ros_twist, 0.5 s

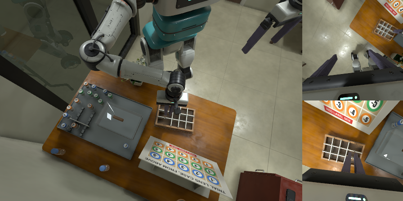R 470 -248 103, 12 -6 -99, -45 -89 0, 12. L 420 134 380, 0 0 -100, 0 -100 0, 128. Base. Camera 652 -419 852, -34 15 -93, 38 93 1

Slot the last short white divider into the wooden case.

right_twist: {linear: {x: -0.069, y: -0.213, z: 0.018}, angular: {x: 0.02, y: 0.06, z: 0.62}}
right_gripper: {position: 0.012}
left_twist: {linear: {x: 0.000, y: 0.000, z: 0.000}, angular: {x: 0.00, y: 0.00, z: 0.00}}
left_gripper: {position: 0.128}
cmd_vel: {linear: {x: 0.000, y: 0.000}, angular: {z: 0.000}}
